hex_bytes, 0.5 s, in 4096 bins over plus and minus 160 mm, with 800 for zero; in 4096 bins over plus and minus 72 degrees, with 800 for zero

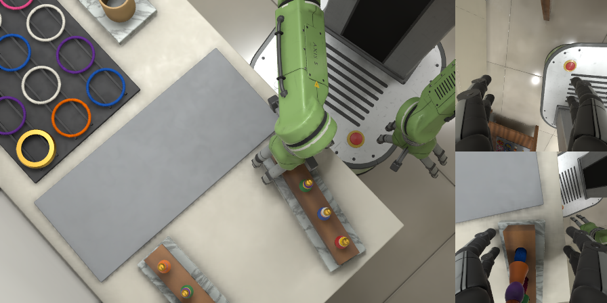R 115 1338 190, 0 100 -2, 86 1 51, 116, tips 18 -66 147, 18 66 147, -18 66 147, -18 -66 147. L 427 1681 246, 17 98 -11, -79 20 57, 126, tips 18 74 147, 18 -74 147, -18 -74 147, -18 74 147. Base. Camera 2146, 0 99 14, 100 0 0

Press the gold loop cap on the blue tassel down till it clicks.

7EF7F170980080080014D8008008008008008008008008008008008008007FE802800800800000800800800800800800800800800800800800800800800
